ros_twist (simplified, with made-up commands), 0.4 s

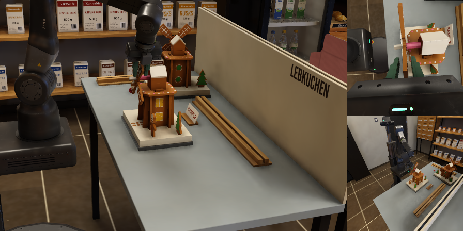R 401 -87 254, 1 44 -90, 100 -1 0, 27. Base. Camera -9 -1570 775, 31 86 -40, 95 -32 4

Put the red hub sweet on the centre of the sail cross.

twist: {linear: {x: -0.002, y: -0.029, z: 0.105}, angular: {x: 0.00, y: 0.00, z: 0.00}}
gripper: {position: 0.027}
cmd_vel: {linear: {x: 0.000, y: 0.000}, angular: {z: 0.000}}
